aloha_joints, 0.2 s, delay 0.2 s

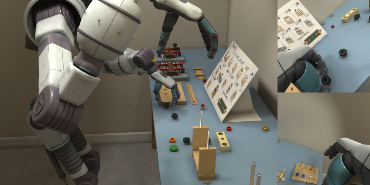R joints 32 70 34 117 69 -112 24, 470 -601 1352, 1 1 -100, 96 -26 1, 119, tips 21 -14 152, 30 130 154, 6 130 155. L joints 16 33 -33 132 10 -80 32, 471 99 838, -1 0 -100, -97 25 1, 39, tips 21 -28 153, 34 -88 154, 9 -87 154. Torso joints 531. Base. Camera 331 -1613 1696, 0 91 -42, 100 -2 -3
[0.287, 0.570, -0.574, 2.305, 0.174, -1.405, 0.565, 0.33, 0.021, -0.028, 0.153, 0.034, -0.088, 0.154, 0.009, -0.087, 0.154, 0.561, 1.215, 0.597, 2.035, 1.202, -1.958, 0.423, 1.00, 0.021, -0.014, 0.152, 0.030, 0.130, 0.154, 0.006, 0.130, 0.155, 0.531, 0.000, 0.000, 0.000]

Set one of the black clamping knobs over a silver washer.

[0.275, 0.570, -0.577, 2.291, 0.163, -1.380, 0.565, 0.33, 0.021, -0.028, 0.153, 0.034, -0.087, 0.155, 0.009, -0.087, 0.154, 0.561, 1.215, 0.596, 2.035, 1.201, -1.958, 0.424, 1.00, 0.021, -0.014, 0.152, 0.030, 0.130, 0.154, 0.006, 0.130, 0.155, 0.531, 0.000, 0.000, 0.000]
